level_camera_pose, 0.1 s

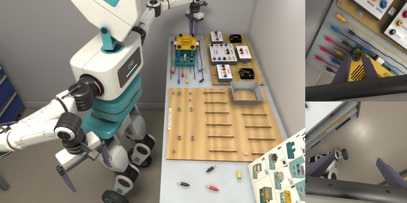R -262 764 445, 0 100 0, -74 0 -68, 128. L 233 890 1599, 0 100 0, 60 0 -80, 33. Base. Camera 993, -4 69 72, 100 6 0
R435691361500600500426500432128 L558723650500600500560500420033 B500500500

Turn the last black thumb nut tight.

L558723650500600500557500418040
